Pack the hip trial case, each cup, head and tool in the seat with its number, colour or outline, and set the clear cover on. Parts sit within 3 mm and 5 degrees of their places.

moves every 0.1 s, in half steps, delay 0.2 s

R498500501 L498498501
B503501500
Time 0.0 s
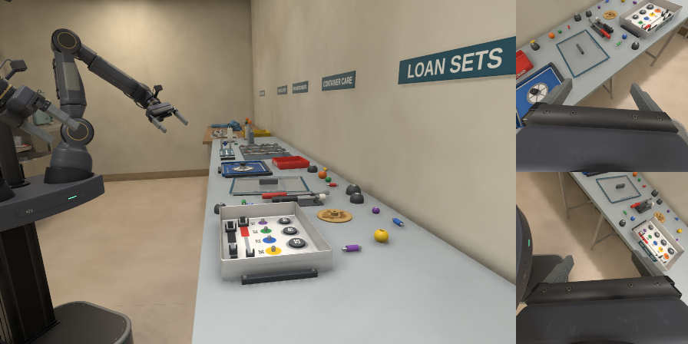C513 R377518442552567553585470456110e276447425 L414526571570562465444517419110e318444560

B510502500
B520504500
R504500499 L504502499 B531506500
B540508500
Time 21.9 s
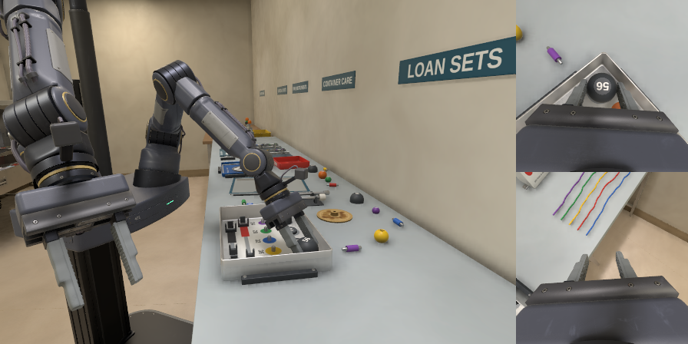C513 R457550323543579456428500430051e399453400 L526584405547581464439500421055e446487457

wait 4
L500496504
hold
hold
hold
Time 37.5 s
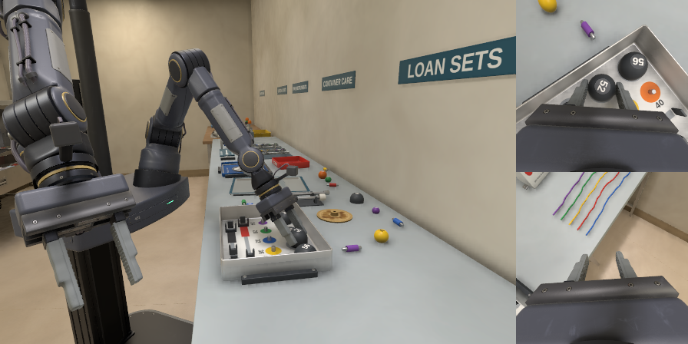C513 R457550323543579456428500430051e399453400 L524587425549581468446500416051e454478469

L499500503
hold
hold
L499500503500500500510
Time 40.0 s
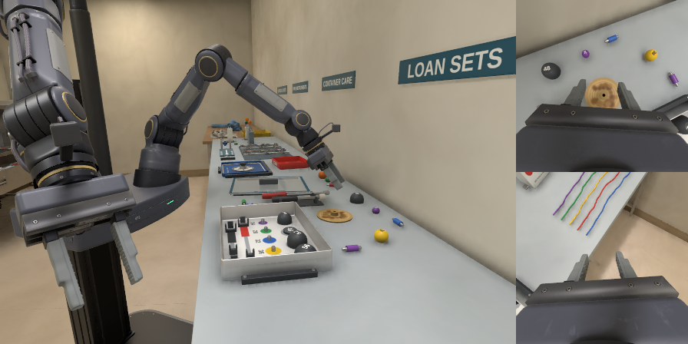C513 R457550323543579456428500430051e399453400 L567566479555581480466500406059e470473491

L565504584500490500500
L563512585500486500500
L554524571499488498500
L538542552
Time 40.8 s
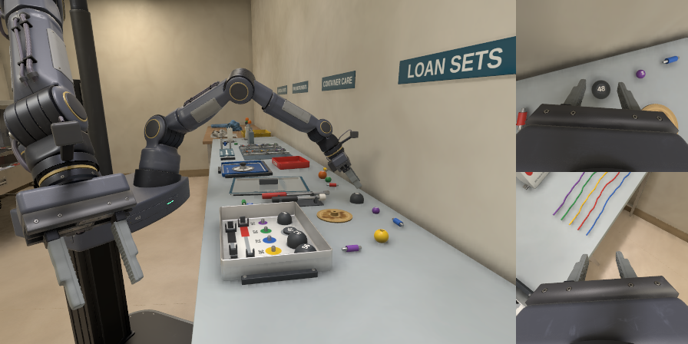C513 R457550323543579456428500430051e399453400 L588577505557581487477500403059e487490503

hold
hold
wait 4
L499514498500500500509
L499528498
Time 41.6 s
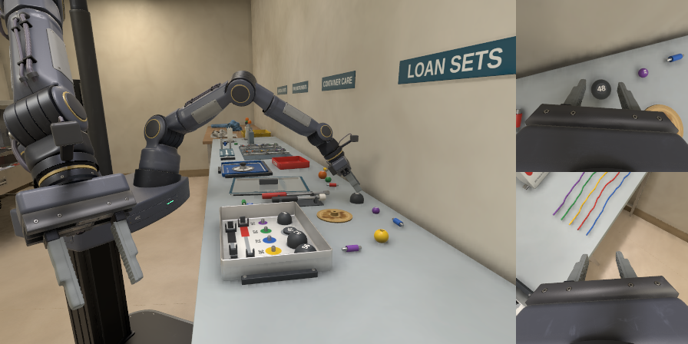C513 R457550323543579456428500430051e399453400 L588578504557581487477500403059e487490503

L500536500
L501538502
L498532501
L498520501
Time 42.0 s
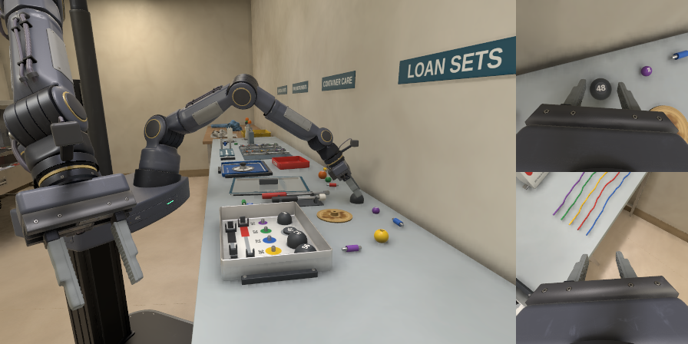C513 R457550323543579456428500430051e399453400 L588586504557581487477500403068e490495503

L498510501
hold
hold
L496498501500500500460
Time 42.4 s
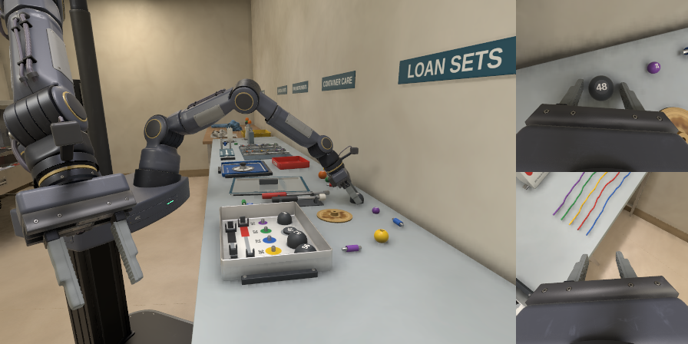C513 R457550323543579456428500430051e399453400 L588589504557581487477500403068e490497504

L496498501500500500460
L498498501500500500460
hold
L498500501500500500460
L498498501500500500460
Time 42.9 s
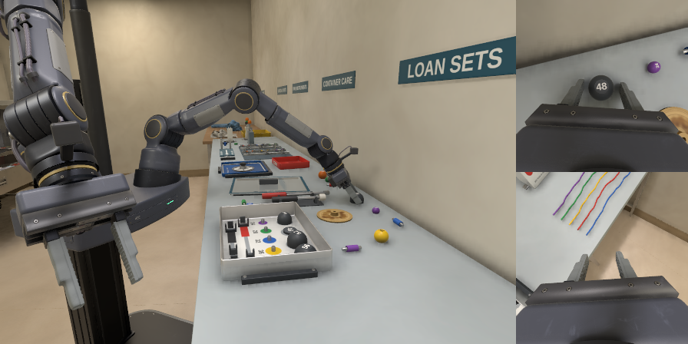C513 R457550323543579456428500430051e399453400 L588589504557581487477500403046e490497504

L498494501500500500490
L498474501500500500490
L496448500499500498490
L487424490
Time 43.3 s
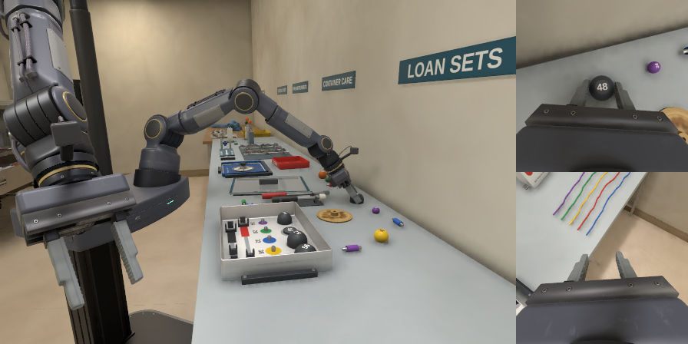C513 R457550323543579456428500430051e399453400 L588587504557581487477500403046e490495503

L474416478500502500500
L451428457500508500500
L432450441500514500500
L423474431501516502500
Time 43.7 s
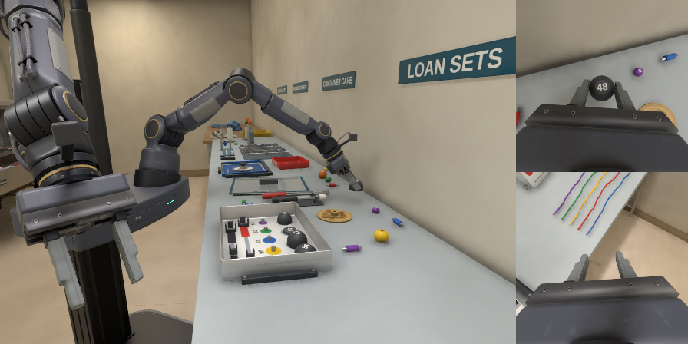C513 R457550323543579456428500430051e399453400 L584573500558581486476500403046e482482500

L419490426501516502500
L420498428500516500500
L418498427500516500500
L418498427500516500500
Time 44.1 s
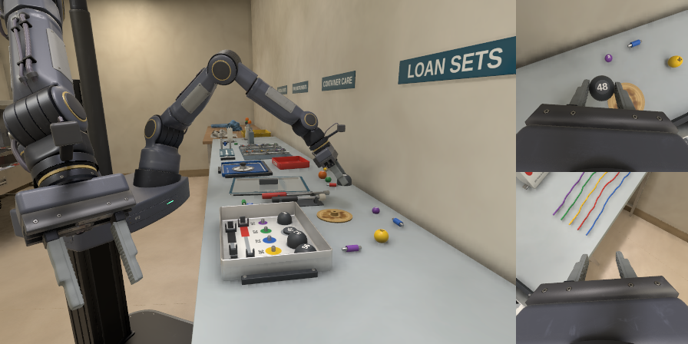C513 R457550323543579456428500430051e399453400 L567568485555581479464500407046e472471498

L419500426500514500500
L417500425500514500500
L418500427500516500500
L418500429499516503500
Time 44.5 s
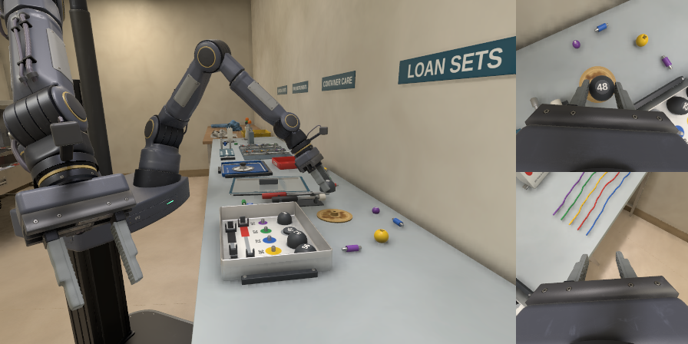C513 R457550323543579456428500430051e399453400 L549568468553581473454501411046e463464496

L418504429499516503500
L421516430500516500500
L428530436500516500500
L448550456
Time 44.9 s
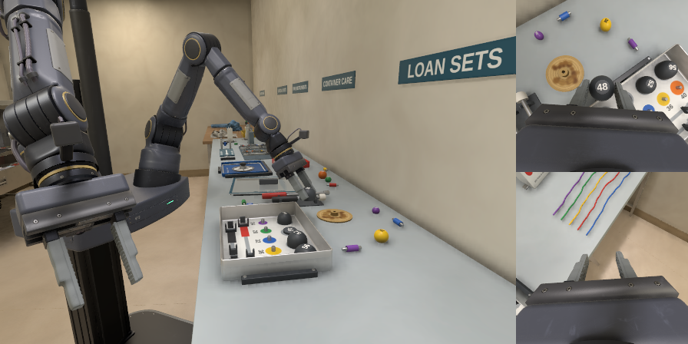C513 R457550323543579456428500430051e399453400 L531569452548581467443500418046e457461494

L472560477
L488550492
L496532500
L498516501
